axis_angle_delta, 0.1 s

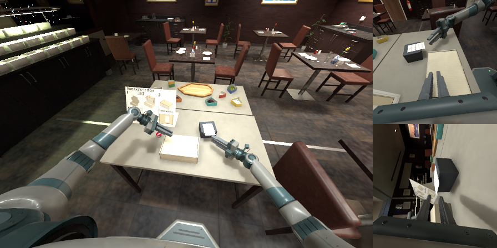R 676 -104 890, 63 77 -15, -18 -4 -98, 25. L 640 186 942, 7 -76 -64, -100 -9 0, 12. Base. Camera 135 11 1578, 69 9 -72, 13 -99 0

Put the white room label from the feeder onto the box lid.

right position: 0.4 0.1 0.0
left position: 0.0 0.0 0.0
base: 0.0 0.0 0.0
